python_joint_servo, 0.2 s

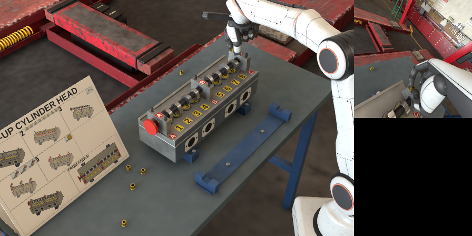R joints 57 21 85 -46 57 40, 372 -616 185, 0 0 -100, -12 -99 0, 0, tips 12 54 155, 36 74 156, 9 63 99, -14 58 88, -31 58 80. Torso joints 416. Base. Camera 478 805 1178, 5 -73 -68, -100 -7 0
arm.servo_j([1.002, 0.370, 1.477, -0.802, 0.988, 0.695])
arm.gripper.move(0.000)
arm.move_thumb(0.012, 0.054, 0.155)
arm.move_index(0.036, 0.074, 0.156)
arm.move_middle(0.009, 0.063, 0.099)
arm.move_ring(-0.014, 0.058, 0.088)
arm.move_little(-0.031, 0.058, 0.080)
torso.move(0.416)
base.move(0.000, 0.000, 0.000)

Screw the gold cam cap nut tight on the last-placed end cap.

arm.servo_j([1.002, 0.371, 1.476, -0.802, 0.988, 0.695])
arm.move_thumb(0.018, 0.059, 0.153)
arm.move_index(0.033, 0.070, 0.154)
arm.move_middle(0.009, 0.063, 0.098)
arm.move_little(-0.030, 0.058, 0.079)
